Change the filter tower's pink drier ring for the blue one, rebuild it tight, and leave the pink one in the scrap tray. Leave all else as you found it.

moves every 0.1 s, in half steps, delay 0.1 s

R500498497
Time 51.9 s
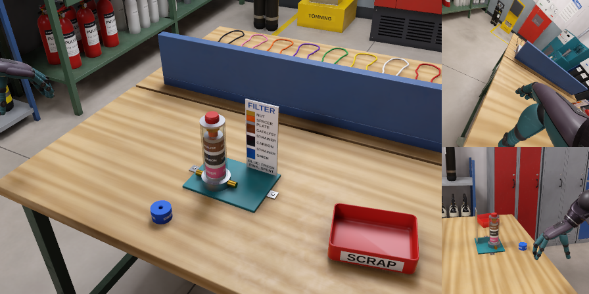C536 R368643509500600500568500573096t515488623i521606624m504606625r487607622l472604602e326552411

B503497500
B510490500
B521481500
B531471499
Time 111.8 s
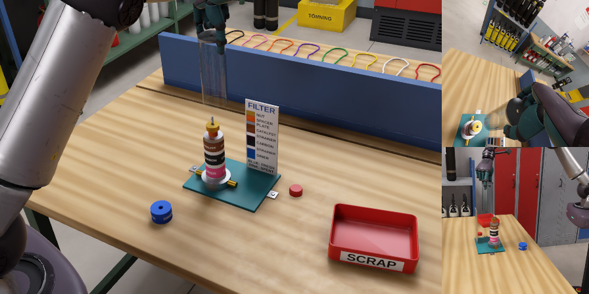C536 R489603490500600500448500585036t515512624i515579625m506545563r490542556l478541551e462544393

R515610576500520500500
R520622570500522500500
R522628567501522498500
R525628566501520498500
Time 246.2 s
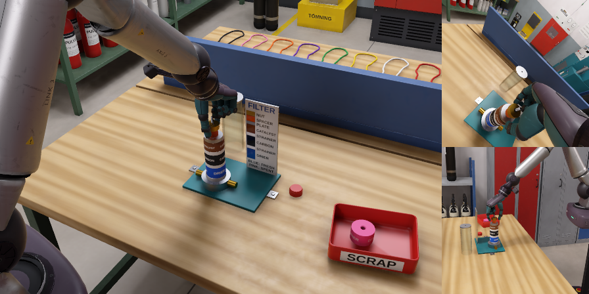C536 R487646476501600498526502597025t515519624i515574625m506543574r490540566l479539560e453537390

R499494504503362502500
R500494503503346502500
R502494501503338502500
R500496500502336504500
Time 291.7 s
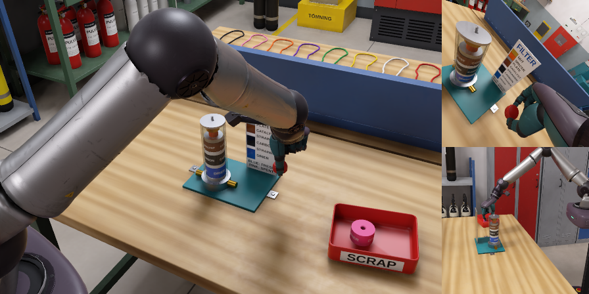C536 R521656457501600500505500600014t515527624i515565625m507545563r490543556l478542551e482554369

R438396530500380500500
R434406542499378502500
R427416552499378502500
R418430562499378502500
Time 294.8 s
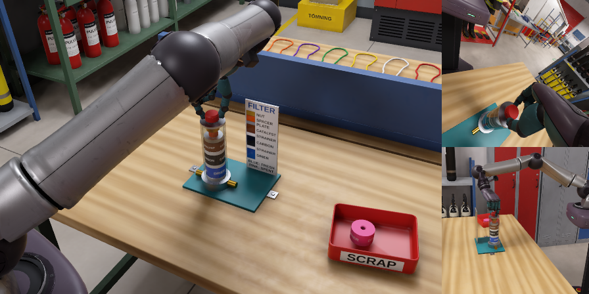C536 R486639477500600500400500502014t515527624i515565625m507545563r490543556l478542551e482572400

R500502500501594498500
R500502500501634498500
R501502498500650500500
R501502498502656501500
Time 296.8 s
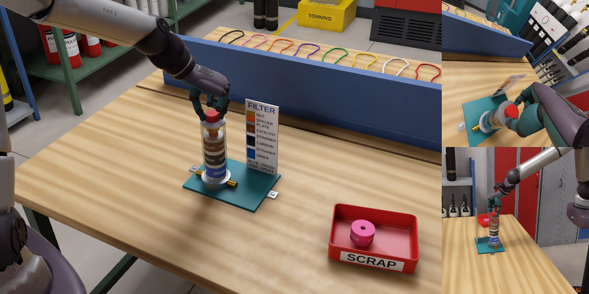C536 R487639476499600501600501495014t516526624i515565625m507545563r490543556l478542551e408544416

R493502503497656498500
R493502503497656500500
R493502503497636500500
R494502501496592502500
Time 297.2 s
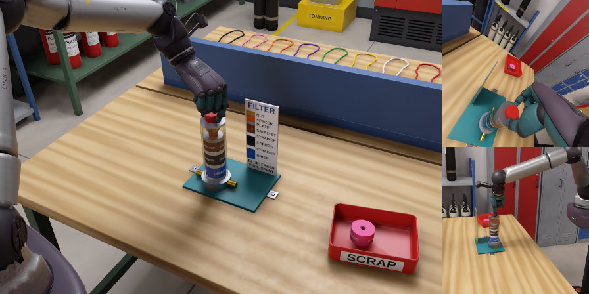C536 R486639476501600502565501424014t514526624i515565625m507545563r490543556l478542551e411560431

hold
hold
R497502500499506502500
R497502500
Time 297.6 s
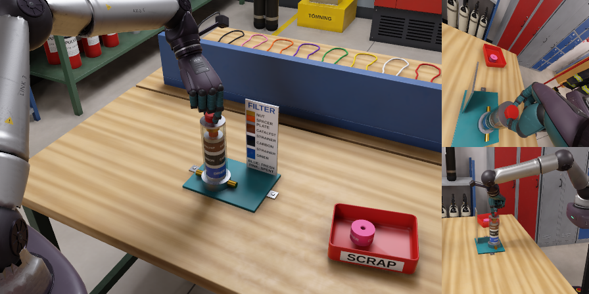C536 R486639476500600500547500412014t515526624i515565625m507545563r490543556l478542551e415565434

hold
Rt504521493
Rt502512497i501490497
R497502500500498500500t500501500i500499500
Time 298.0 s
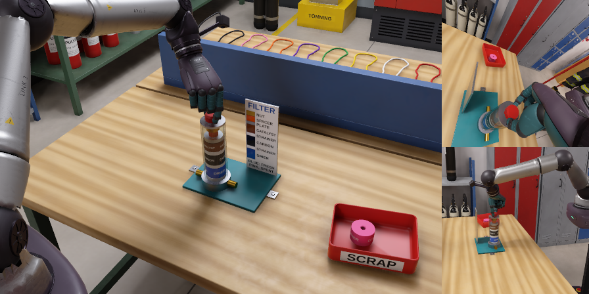C536 R486639476500600500547500412014t515526624i515565625m507545563r490543556l478542551e415565434

R500500500500476500500t499498500i500502500
R500500500500432500500t499496500i500503500
R501500498500388500500t500492500i501508500m500499502r500499502l500499501
R501498498500360500500i500509500m500499506r500498504l500498503
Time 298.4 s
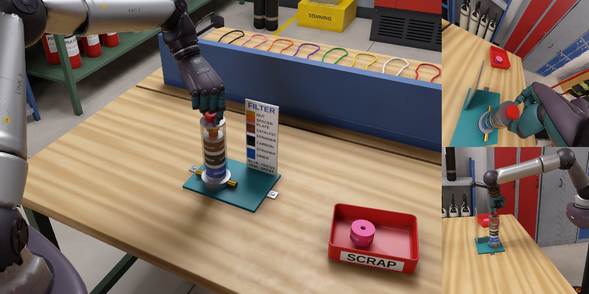C536 R486639476500600501568501427021t514522624i515570626m507545563r490543556l478542551e411560431

R500498497498348499500t501496500i500505500m500498507r500497505l501498506
R500500497498342499500m500499507r500499506l500499504
R498500499498346499500t500501500m500500505l500500503
R498500499501354498500m500501504r500500504l500500502
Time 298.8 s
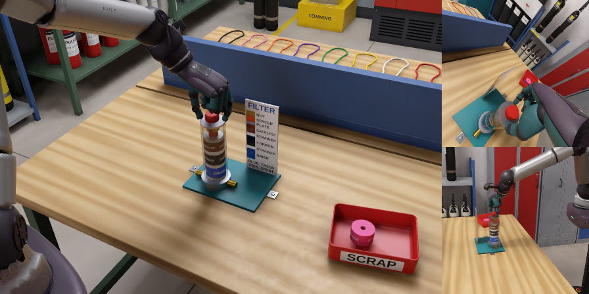C536 R487639476499600499600501499026t515518624i515575626m507543572r490541563l478540557e408544416

R499500502501366498500
R499498502501380498500l501500501
R499496502503394500500r500500501l501500501
R499496502503404500500e631474414
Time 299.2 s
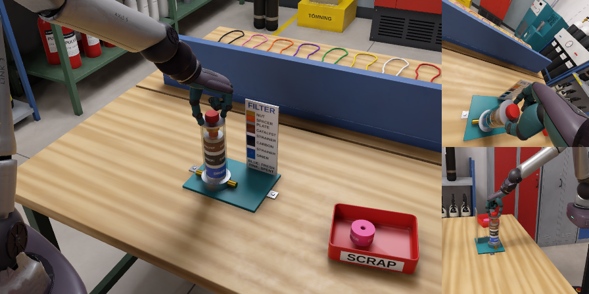C536 R487640476499600498579502562026t515519624i515575626m507544574r490540565l479540558e425534402

R500496503503408500500l500499501e633490417
R500496503503410500500e634504420
R500496503503410500500i500499500
R500496503503408500500e638532425
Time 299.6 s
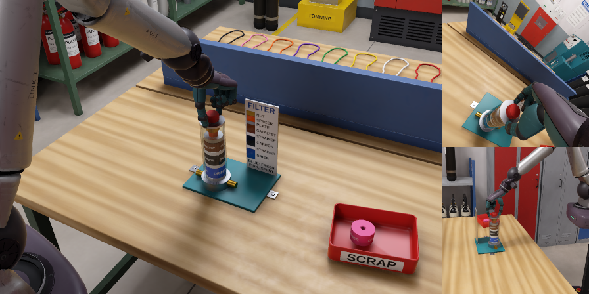C536 R487640476500600499541501591026t515519624i515576626m507544574r490540566l479539559e445533390

R499496504502394501500
R499496504502374501500
R499494504502358501500
R502494501503348502500i501499499
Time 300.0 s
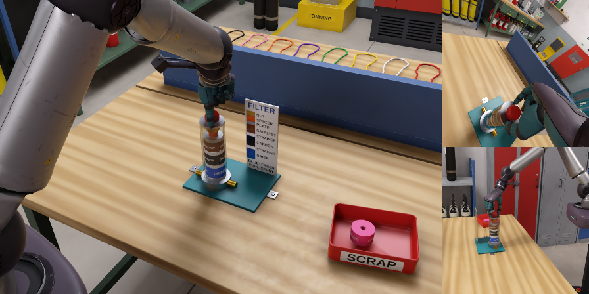C536 R486640477501600498481502598026t515519624i515575626m507544574r490540566l479539559e467543381

R502494501503342502500
R500498500502342501500i500501500
R500502497502340501500
R497504498499342502500t500502500i499500501
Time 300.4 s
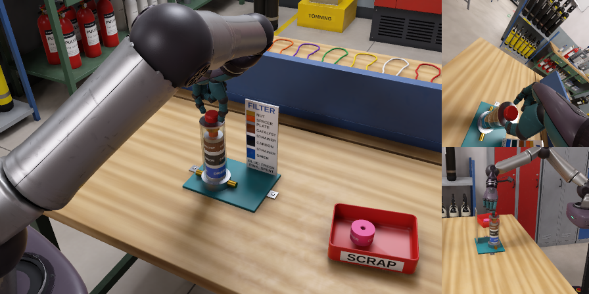C536 R486638477501600501415500552026t515519624i515575625m507544574r490540566l479539559e482562387

R497504498497376500500t500512500i500489500
R497504498i500488500
Rt500512500i501487500
R497502498496492499500t500502499i500498499
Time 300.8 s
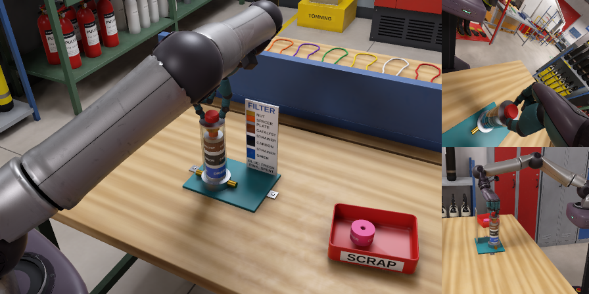C536 R487639477500600501400500502015t515526625i515567626m507544574r490540566l479539559e482572400

R496502499498532499500t501509497i502490497m500500498r500500498l500501498
R498502499498580499500t502517494i503483494m500500497r500500497l501500497
R500500497500620500500t502520494i503483494m500500497l501501497
R500500497500644500500t503522494i503481494m500500497r500500497l501501498
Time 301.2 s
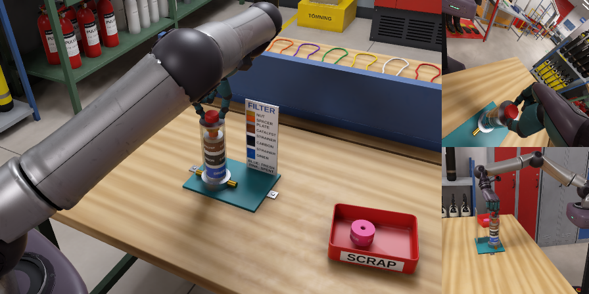C536 R487639477501600500405501531014t514526624i516566625m507544572r490540563l479539557e483567393

R500500497502654501500m500500497r500500497l501500498
R500500497502658501500m500500497l500500498
R498500496502660501500m500500497r500500497l500500498
R498502496500660500500
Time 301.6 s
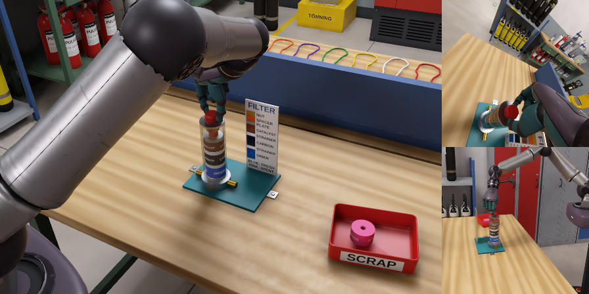C536 R487639477500600499457501591014t512526624i516565625m507544568r490540560l479540554e474549380

R499502494501646498500t507521494m500500497r500501497l500501498
R499500494504626498500
R499500494504608498500t509522493m500500497l500501498e348442564
R498500496503598500500t509522494m500501498r499501499e352464572
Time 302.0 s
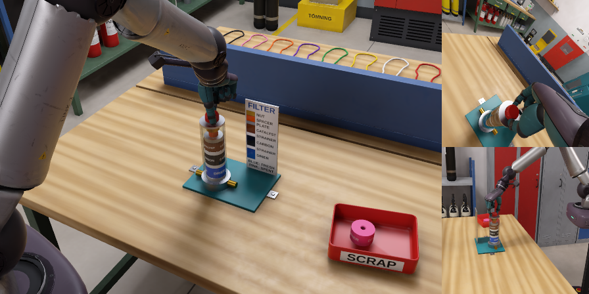C536 R487639476500600499527501596013t512527624i516566625m507544565r491541557l479541552e452535386

R497500498501592498500e354480576
R496500499501590498500e359494577
R496500499501590498500t506520494i502481494m500500499r500501499e367506575
R496500499501596498500
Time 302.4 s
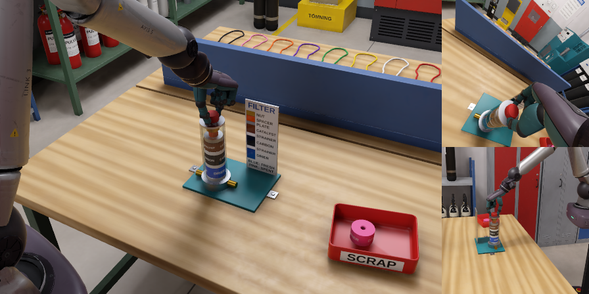C536 R487639476499600500569501572014t515527624i516566625m507545563r490542557l478541551e431533397

R497500500500606497500
R496498502500620497500
R496498502498634496500
R496498502501646496500
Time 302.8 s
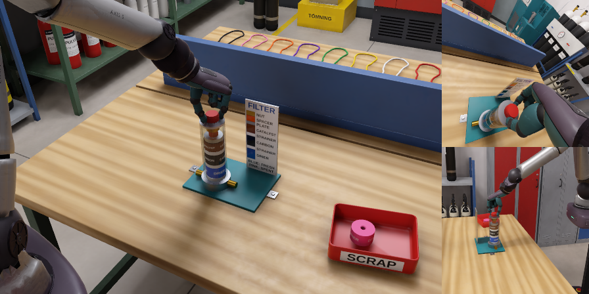C536 R487639475498600500598502521014t517527624i515566625m507545563r490542556l478541551e412539411

R495498504499654494500
R495498504500656497500
R495498504500658497500
R497500505498648499500
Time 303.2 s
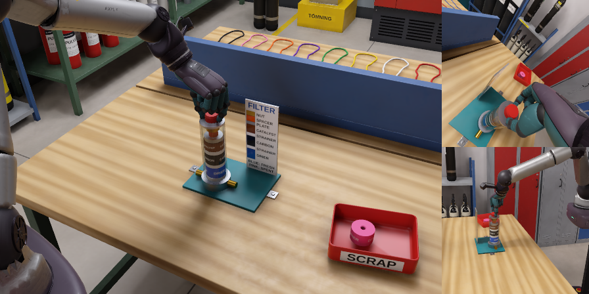C536 R486639476500600501582501443014t516526624i515566625m507545562r490542556l478541551e408555427

R498500503498608499500
hold
hold
hold
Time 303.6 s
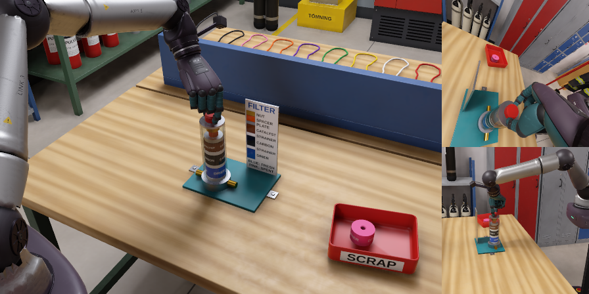C536 R486639476500600500548500412014t516527624i515566625m507545562r490542556l478541551e415565434

R500498500
hold
Rt502515496i502487496
R500498500500498500500t500504499i500496499
R502500501500486500500t500499500i500501500
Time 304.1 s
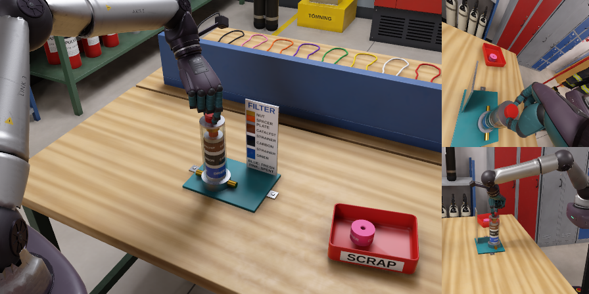C536 R486639476500600500547500412015t515526624i515567625m507545562r490542556l478541551e415565434

R503500500500446500500t501497500i500503500
R503500500500402500500t501495500i500505500m500500501r500500501
R502498497500368500500t500493500i500508500m500499505r500498503l501498502e448400425
R500498497500352500500t499495500i500506500m500498507r500498506l500498505
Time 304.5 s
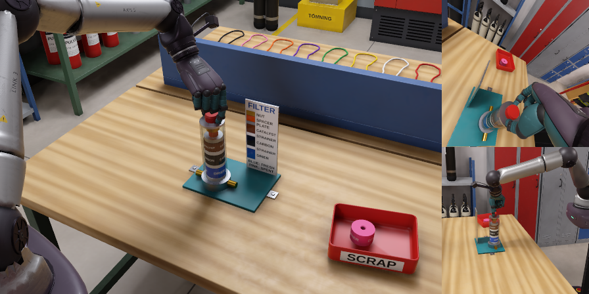C536 R487639476500600501577501437023t516521624i515572625m507544564r490542557l479541552e409557428

R500500497498344499500t499498500i500503500m500498507r500499504
R498502499498344499500m499500506r500500503
R498502499500352497500i500499500m499501504r500500502l501500502
R498500499501362498500m500501503r500500502
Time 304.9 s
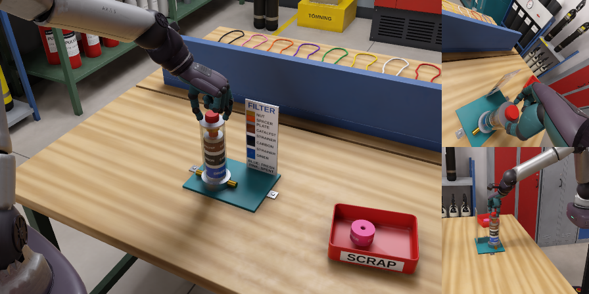C536 R487639476499600499599501513026t515519624i515575625m506543572r490540562l478539556e410541414

R497500500503376500500r500500502l500500502
R499496502503390500500m500500501r500500502l500500502
R499496502503402500500r500500502e628472414
R500496503503408500500r500500502l501500501e629488417
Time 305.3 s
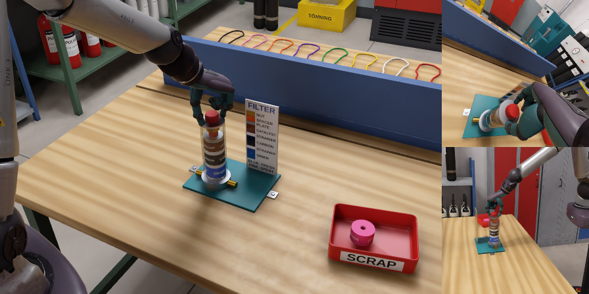C536 R487640476499600499573501568026t515519624i515575625m506543574r490540565l478539559e428533399

R500496503503410500500
R502496501501410498500e635514421
R500496503503410500500
R500496503502400501500e642546429
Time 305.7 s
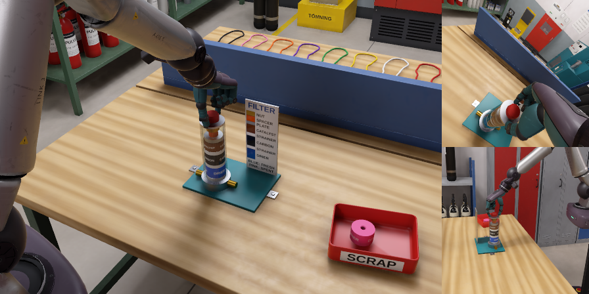C536 R487640476500600498534501594026t515519624i515575625m506543574r490540566l479539559e448534388

R499496504502380501500
R499496504502362501500
R500496503503350502500
R502496501503344502500
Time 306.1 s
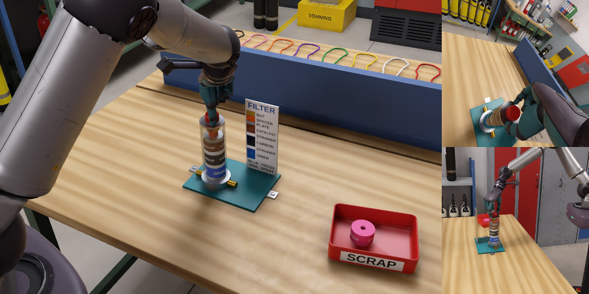C536 R486639477501600498468502595026t515519624i515575625m506543574r490540566l479539559e471546380

R500498500502342504500
R498500499500342503500
R497502498499342502500
R497504498497362500500t500511500i500489500
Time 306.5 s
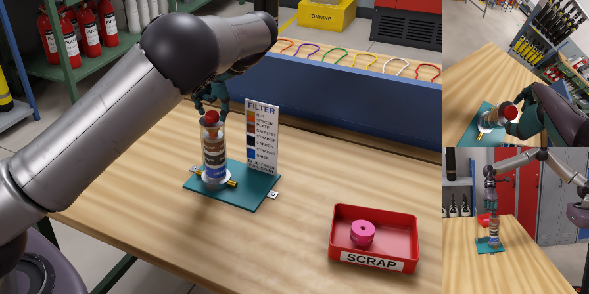C536 R487638477501600501408500539026t515519624i515575625m506543574r490540566l479539559e483565390

R497504498497408500500t500512500i500488500
R497504498496454499500t500512500i501487500
Rt500501499i500496499
R497502498497518498500t501508497i502489496m500500498r500500498l500500499
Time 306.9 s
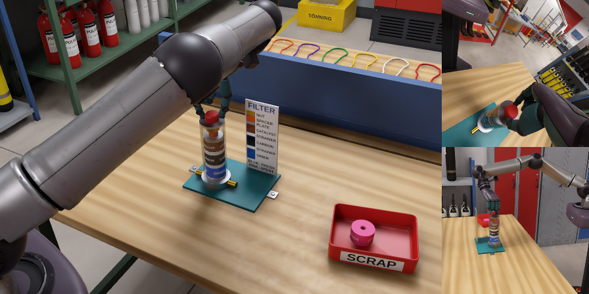C536 R487639477500600501400500501015t515526625i515567627m506543574r490540566l479539559e482573400

R498502499498566499500t502516495i503482494m500500497r500500497l500500497
R500500497500610500500t502521494i503480493m500500497
R500500497500640500500i503481494m500500497r500500497l501500497
R500500497500652500500m500500497r500500497
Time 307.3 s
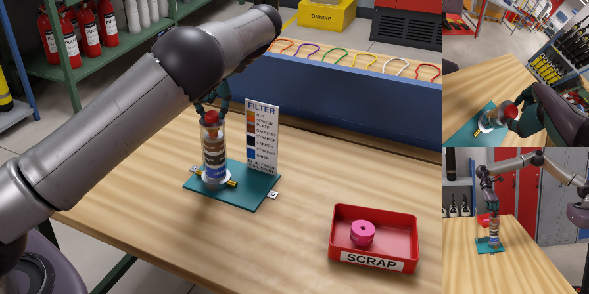C536 R487639477501600500410501543013t513527624i515565625m506544571r490540563l479539556e483564389

R500500497502658501500t504520494m500500497l501501498
R499500494502660501500m500500497r500500497l500500498
R497502493502660501500
R497502493503652500500t505520494m500500497r500501497l500500498
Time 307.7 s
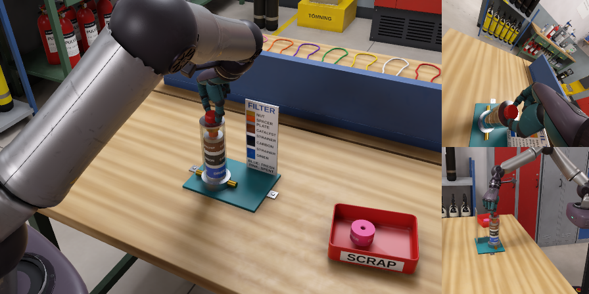C536 R487639477500600499471501596013t512526624i516565625m506544567r490540559l479539554e471546379

R496502495503632500500
R496500495503614500500t507520494m500500497l500501499
R496500495503600500500m500501498r499501498l500501499e349456573
R495500497501594498500e351474577
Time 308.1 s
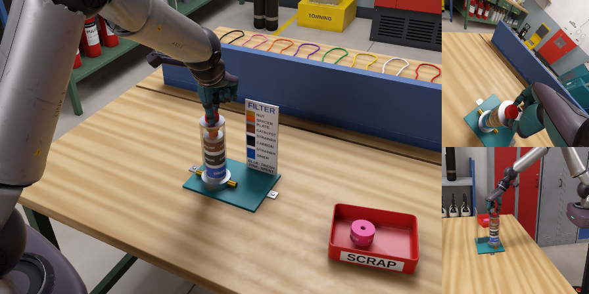C536 R487639476499600499536501593013t513527624i516565625m506544564r490541557l479540552e448534388

R494500498501592498500e356490577
R494500498501590498500t507519495m500501499r500502499l500501499e364502576
R496500499501594498500
R494500501500604497500
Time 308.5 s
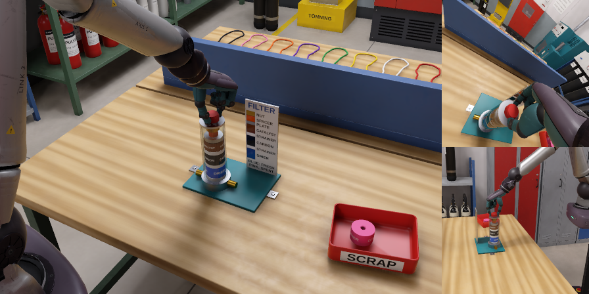C536 R487639476499600500575501566013t515528624i515566625m506545563r490543556l478541551e428533399

R494500501500614497500
R493498503500630497500e386568596
R495498504501642496500
R495498504501652496500
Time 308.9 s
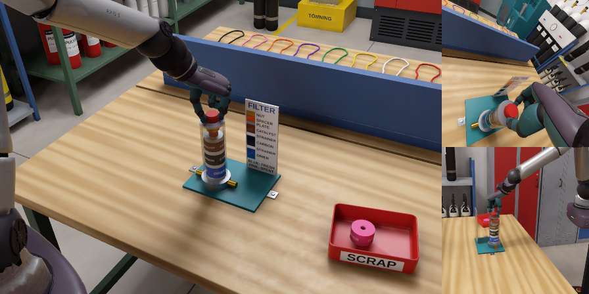C536 R487639475498600500600502508014t516527624i516565625m506545562r490543556l478542551e410542414

R494498505501656496500
R494500505500658497500
R495500507498656499500
R497500505498622499500
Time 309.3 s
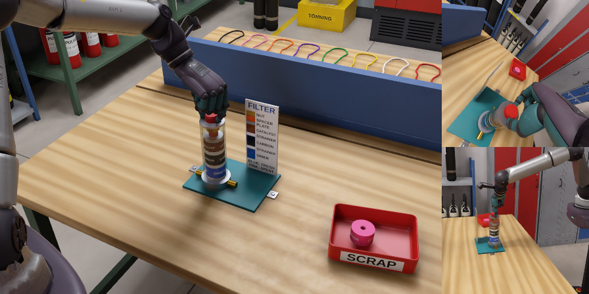C536 R486639476500600501573501432014t515527624i515565625m506545562r490543556l478542551e410558429

hold
R499500502500534500500
hold
hold
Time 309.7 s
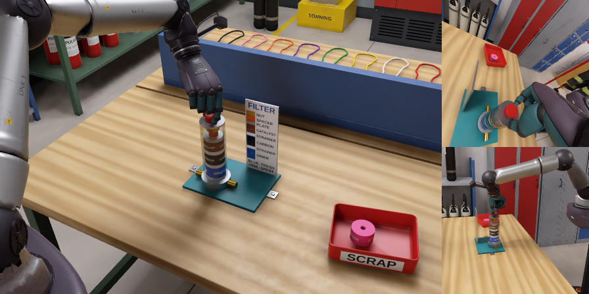C536 R486639476500600500548500412014t516527624i516565625m506545562r490543556l478542551e415565434

hold
Rt503517495i502484495
R503500502501490498500t501507498i500493498
R503500502501452498500t500499500i500501500
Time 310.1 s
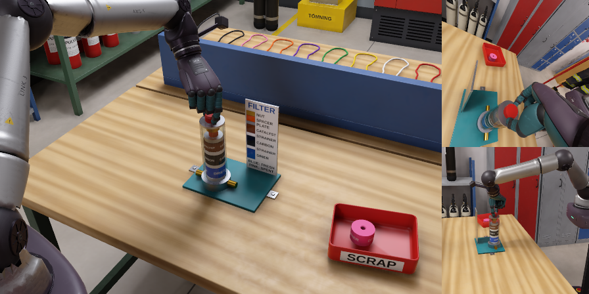C536 R486639476500600500548500412014t516527624i515566625m506545562r490543556l478542551e415565434

R504498501500406500500t501497500i501503500
R504498501500370500500t501495500i501504500
R503498500500352500500t500492500i501507500m500499504r500498504l500499503
R501500498498344499500t499494500i500506500m500499506r500499503
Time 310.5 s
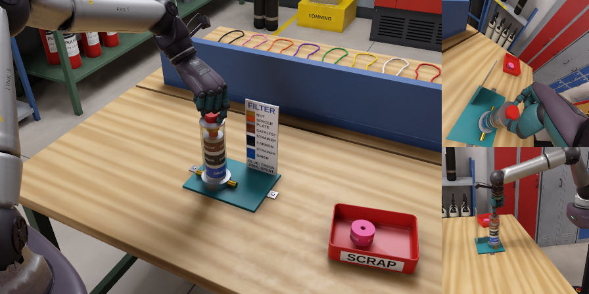C536 R487639476499600500587501451022t516521624i516571625m506545563r490543557l478541551e408553425

R498500499500342497500t499497500m500500506r500498507l501498506
R497500500501350498500m500500506r500499504l501499503
R497500500501362498500t500501500m500499505r500500504
R497498500503376500500m500499504r500500502l500500502
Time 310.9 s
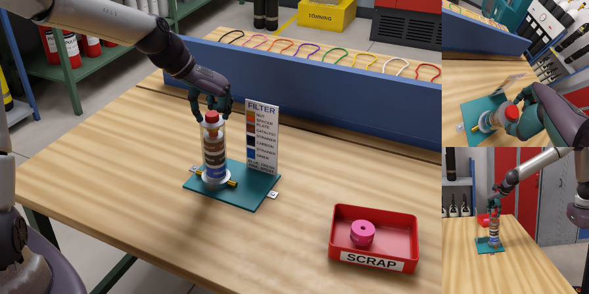C536 R487640476499600499596501529027t515518624i516575625m506544571r490541563l479539556e413539410

R499496502503390500500m500499503r500500502
R499496502503400500500r500500502e630468412
R500496503503408500500i500499500m500500501r500500502l500500502
R500496503501410498500r500499501e632498419
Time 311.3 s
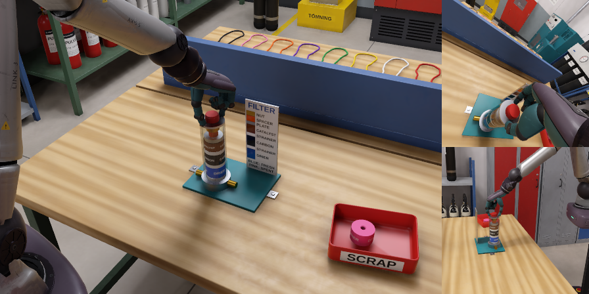C536 R487640476499600499565502576026t515519624i515576625m506543574r490541565l478539558e433533397

R500496503501410498500r500499501e635512421
R500496503503410500500
R499498502502402501500i500499500l501500500e645544425
R498496503503382502500i500499500
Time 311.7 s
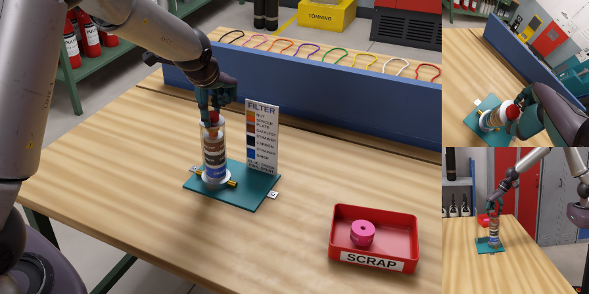C536 R487640476501600498523502597026t515519624i515575625m506543574r490540566l478539559e453535385

R499496504503362502500i500499500
R499494504503350502500
R502494501503344502500e618624519
R500496500502342501500
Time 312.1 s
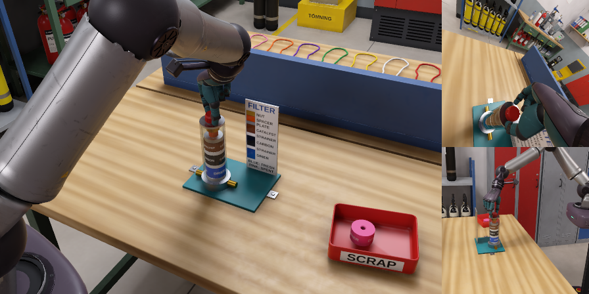C536 R486639477501600499450501587025t515519624i515574625m506543574r490540566l479539559e476551380

R498500499499342502500
R497504498499340502500
R498504496497360500500t500509500i500491500
R497504498497404500500t500512500i501488500
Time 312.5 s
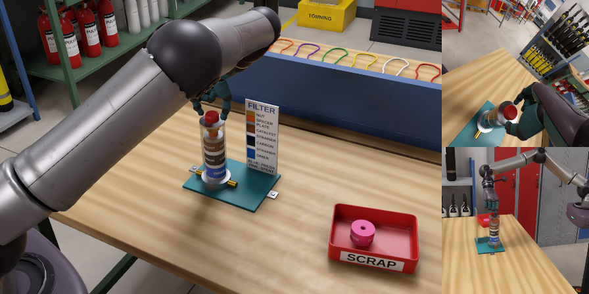C536 R487639477501600502402500522022t515521624i515573625m506543574r490540566l479539559e483568394

Rt500511500i501488500
R497502498496482499500t500500499i500497499
R497502498497514500500t500507498i501490497m500500498r500500498l500500499
R498504499498562499500t501516495i503484494m500500497r500500497l500500497
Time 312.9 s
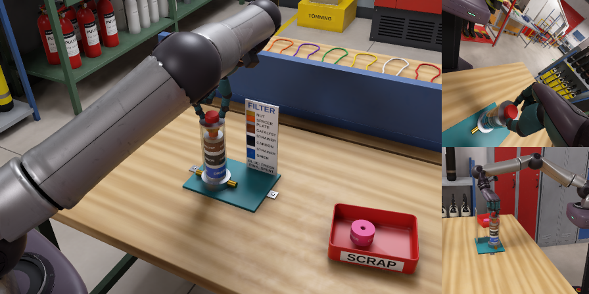C536 R486639477500600501400500502016t515525624i515567625m506543574r490540566l479539559e482573400

R500502497498606499500t501519494i503482494m500500497
R500500497500636500500t503520494i503482494m500500497r500500497l501500497
R501500496500652500500m500500497r500500497
R501498496502658501500m500500497r500500497l501501498
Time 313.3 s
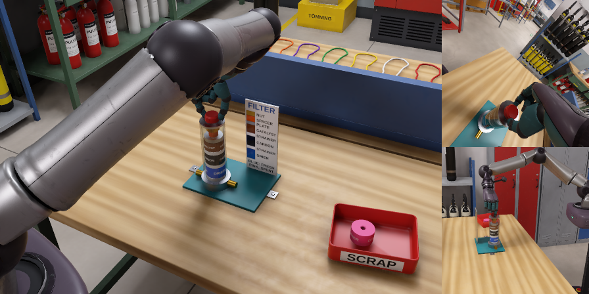C536 R487639477501600500419501559013t513526624i516565625m507544570r490540562l479539556e482560386

R499500494502660501500m500500497r500500497l500500498
R499500494502660501500
R496502495501652498500t506520495m500500497r500501497l500500498
R496500495501634498500
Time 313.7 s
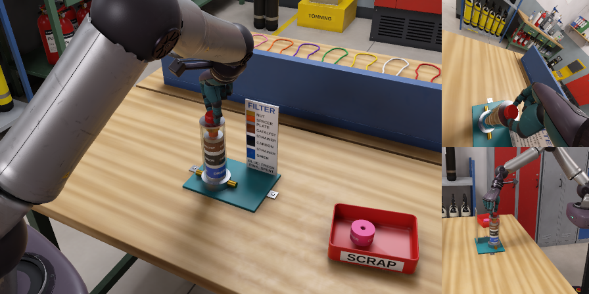C536 R487639477500600498489502599013t512527624i516565625m507544567r491540559l479540553e466542381

R496500495503616500500i502483495m500500497l500501498
R496500495503602500500t507519495m500501498r499501499e351456569
R495500497503594500500e355472572
R494500498501590498500e359488577
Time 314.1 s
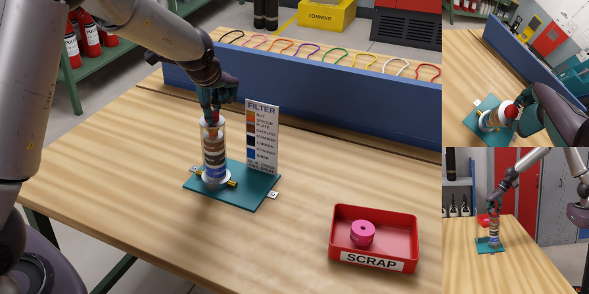C536 R487639476499600499546501589013t514527624i515566625m507544564r490541557l478541551e443533391

R496500499501590498500m500501499r500501499l500501499e364502576
R496500499501592498500
R494500501500602497500
R494498501500614497500e368548591
